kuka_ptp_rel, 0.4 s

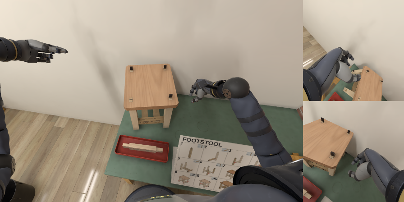R joints -3 35 6 126 35 -78 34, 468 -294 328, 9 28 -96, 98 -20 3, 11, tips 15 28 124, 15 65 126, 7 44 74, -10 40 66, -22 39 60. L joints 44 26 -8 94 52 -82 77, 662 201 524, 22 -86 -46, -83 -41 38, 37, tips 15 -11 125, 15 -82 125, 6 -43 74, -10 -40 66, -21 -39 59. Torso joints 880. Base. Head -14 54. Camera 122 -17 842, 58 -14 -80, -24 -97 0

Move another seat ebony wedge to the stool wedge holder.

R: PTP_REL {A1 11.64, A2 -5.44, A3 -12.48, A4 -0.92, A5 -9.42, A6 -6.63, A7 5.24}
R: GRIP(10.5)
L: PTP_REL {A1 -0.02, A2 0.00, A3 -0.01, A4 0.13, A5 -0.04, A6 -0.05, A7 0.09}
L: GRIP(36.9)
